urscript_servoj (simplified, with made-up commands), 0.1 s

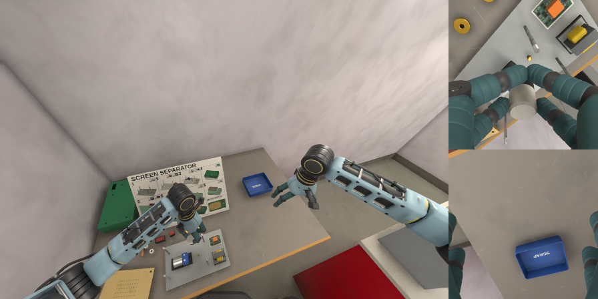R joints 46 61 -55 116 70 -94 -42, 418 -259 267, 0 0 -100, 0 100 0, 112, tips 19 -66 131, 19 66 131, -19 66 131, -19 -66 131. L joints 14 27 -42 110 39 -105 110, 338 120 148, -16 -5 -99, -47 -87 12, 0, tips 19 9 127, 19 -4 125, -19 -19 131, -19 19 130. Torso joints 935. Base. Head 0 43. Camera 136 -1 791, 73 0 -68, 0 -100 0
right: servoj([0.7949, 1.0631, -0.9577, 2.0201, 1.2146, -1.6377, -0.7412])
right: rq_move(0)
right: set_thumb([0.019, -0.066, 0.131])
right: set_index([0.019, 0.066, 0.131])
right: set_middle([-0.019, 0.066, 0.131])
right: set_ring([-0.019, -0.066, 0.131])
left: servoj([0.2481, 0.4683, -0.7353, 1.9133, 0.6770, -1.8273, 1.9190])
left: rq_move(255)
left: set_thumb([0.019, 0.009, 0.127])
left: set_index([0.019, -0.004, 0.125])
left: set_middle([-0.019, -0.019, 0.131])
left: set_ring([-0.019, 0.019, 0.130])
set_torso([0.935])
set_base([0.000, 0.000, 0.0000])
set_head([-0.0004, 0.7514])

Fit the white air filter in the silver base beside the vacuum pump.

right: servoj([0.7942, 1.0632, -0.9579, 2.0194, 1.2145, -1.6363, -0.7418])
left: servoj([0.2801, 0.4583, -0.8146, 1.9083, 0.7045, -1.8547, 2.1761])
left: set_thumb([0.019, 0.007, 0.126])
left: set_index([0.019, -0.001, 0.124])
left: set_middle([-0.019, 0.001, 0.123])
left: set_ring([-0.019, 0.000, 0.123])
set_base([0.000, 0.000, -0.0001])
